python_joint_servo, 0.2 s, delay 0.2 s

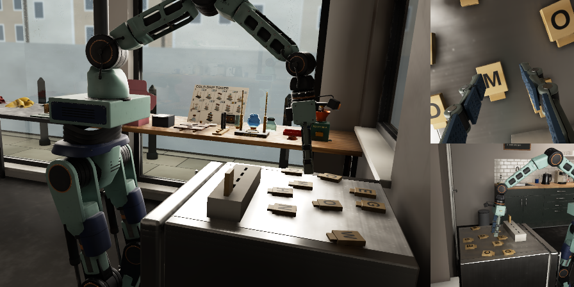R joints -11 56 -20 75 25 44 161, 683 -9 931, 17 0 -99, 4 -100 0, 54. Torso joints 442. Base. Camera 700 -1046 1205, -27 94 -22, 96 28 4
arm.servo_j([-0.192, 0.977, -0.357, 1.303, 0.437, 0.765, 2.812])
arm.gripper.move(0.054)
torso.move(0.442)
base.move(0.000, 0.000, 0.000)

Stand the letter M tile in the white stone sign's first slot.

arm.servo_j([-0.201, 1.133, -0.377, 1.039, 0.412, 0.966, 2.914])
